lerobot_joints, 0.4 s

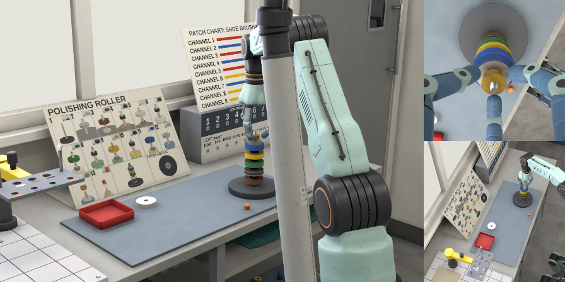R joints 27 24 72 5 74 161, 489 -245 984, -1 0 -100, -99 16 1, 34, tips 0 -25 146, 22 13 146, -22 12 146. Torso joints 163. Base. Camera -673 877 1457, 74 -61 -29, -64 -77 0
{"j1.pos": 27.2, "j2.pos": 24.1, "j3.pos": 72.5, "j4.pos": 5.0, "j5.pos": 74.0, "j6.pos": 161.3, "grip.pos": 24, "thumb_x.pos": 0.0, "thumb_y.pos": -25.0, "thumb_z.pos": 146.4, "index_x.pos": 21.6, "index_y.pos": 12.8, "index_z.pos": 146.4, "middle_x.pos": -21.9, "middle_y.pos": 12.5, "middle_z.pos": 146.4, "t1.pos": 163.2, "forward.pos": 0.0, "left.pos": 0.0, "turn_left.pos": 0.0}

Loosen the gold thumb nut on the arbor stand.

{"j1.pos": 27.2, "j2.pos": 24.1, "j3.pos": 72.5, "j4.pos": 4.9, "j5.pos": 73.9, "j6.pos": 154.2, "grip.pos": 18, "thumb_x.pos": 0.0, "thumb_y.pos": -21.0, "thumb_z.pos": 146.3, "index_x.pos": 17.4, "index_y.pos": 10.6, "index_z.pos": 145.4, "middle_x.pos": -17.6, "middle_y.pos": 10.3, "middle_z.pos": 145.5, "t1.pos": 163.2, "forward.pos": 0.1, "left.pos": 0.0, "turn_left.pos": 0.0}
